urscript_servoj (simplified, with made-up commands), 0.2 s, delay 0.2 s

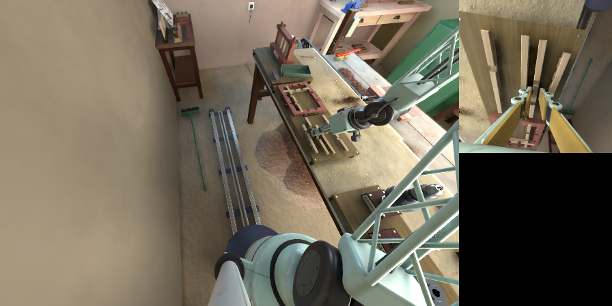R joints 15 37 134 120 21 17, 686 -63 33, 39 21 -90, -49 87 0, 22. Torso joints 162. Base. Camera 44 231 688, 49 16 -86, 31 -95 0
servoj([0.2535, 0.6445, 2.3433, 2.1000, 0.3606, 0.3005])
rq_move(223)
set_torso([0.162])
set_base([0.000, 0.000, 0.0000])

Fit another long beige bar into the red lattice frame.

rq_move(255)
set_base([0.000, 0.000, 0.0001])
